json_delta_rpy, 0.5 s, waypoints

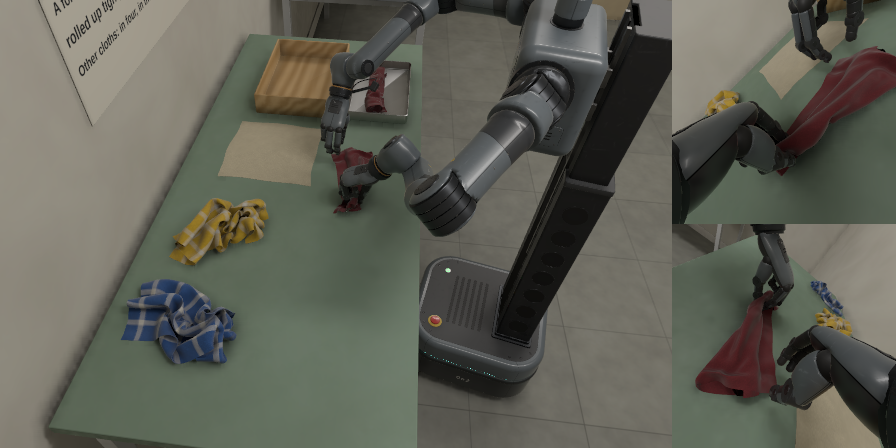R 546 27 50, 0 0 -100, 1 100 0, 32, tips 17 23 124, 26 71 125, 6 71 125, -13 40 67. L 438 189 18, 1 0 -100, -100 -9 -1, 3, tips 17 -35 125, 24 -54 125, 6 -53 126, -14 -43 56. Base. Camera 164 1127 963, 23 -64 -73, -94 -34 1

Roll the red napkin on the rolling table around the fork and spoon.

{"right": {"position": {"x": -4.8, "y": 12.5, "z": -19.4}, "rotation": {"roll": 0.2, "pitch": 0.1, "yaw": 13.3}, "grip": 0.34, "thumb": {"thumb_x": -0.1, "thumb_y": 0.4, "thumb_z": -0.1}, "index": {"index_x": 0.3, "index_y": -0.6, "index_z": -0.3}, "middle": {"middle_x": 0.0, "middle_y": -0.4, "middle_z": -0.2}, "ring": {"ring_x": -0.3, "ring_y": -0.4, "ring_z": -0.2}}, "left": {"position": {"x": 0.0, "y": 0.5, "z": -1.3}, "rotation": {"roll": 0.0, "pitch": 0.1, "yaw": 0.0}, "grip": 0.00, "thumb": {"thumb_x": 5.2, "thumb_y": -40.7, "thumb_z": -19.9}, "index": {"index_x": -1.9, "index_y": 18.6, "index_z": -8.3}, "middle": {"middle_x": 0.0, "middle_y": 19.6, "middle_z": -11.5}, "ring": {"ring_x": 0.2, "ring_y": -0.1, "ring_z": 0.0}}, "base": {"forward": -0.1, "left": 0.0, "turn_left": 0.0}}
